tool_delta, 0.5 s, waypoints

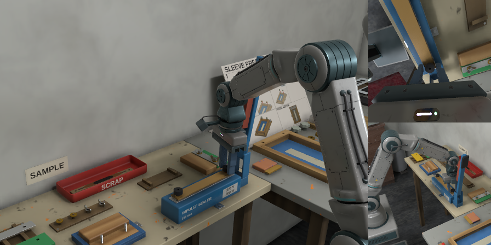R 143 647 1173, 0 100 0, -44 0 90, 33. Camera 727, 1 40 92, 100 -3 0

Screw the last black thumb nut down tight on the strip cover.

R500500500500500395500
